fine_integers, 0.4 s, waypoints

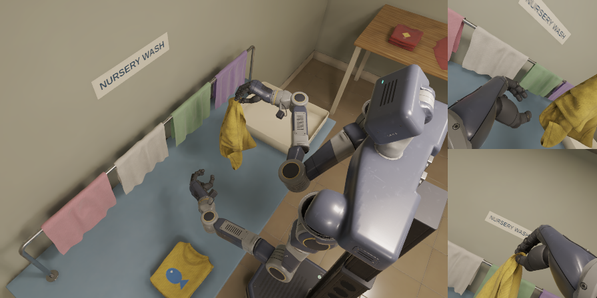R 581 -169 1327, 73 30 -62, 64 4 77, 0, tips 14 36 125, 23 47 125, 6 49 126, -10 43 56, -22 42 51. L 566 60 1063, 21 -93 -30, -98 -20 -7, 30, tips 15 -24 124, 24 -69 125, 6 -69 125, -10 -40 66, -21 -39 60. Base. Camera 89 646 2218, 34 -51 -79, -81 -59 3
58078,-16931,132743,16064,19273,10850,0,1432,3641,12484,2303,4739,12470,557,4895,12630,-999,4293,5594,-2172,4152,5100,56557,6016,106254,15835,-13588,12272,2963,1510,-2433,12447,2363,-6879,12539,619,-6913,12515,-972,-4009,6604,-2128,-3926,5961,0,0,0

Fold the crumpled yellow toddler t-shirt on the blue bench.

58789,-14769,137433,15874,18947,11176,0,1697,5678,11710,2054,3922,12108,515,3810,11996,-1028,4246,5618,-2134,4151,5100,56538,6020,106257,15835,-13589,12272,2988,1513,-2472,12447,2343,-6946,12522,620,-6896,12509,-979,-4030,6552,-2106,-3931,5929,-15,-11,0
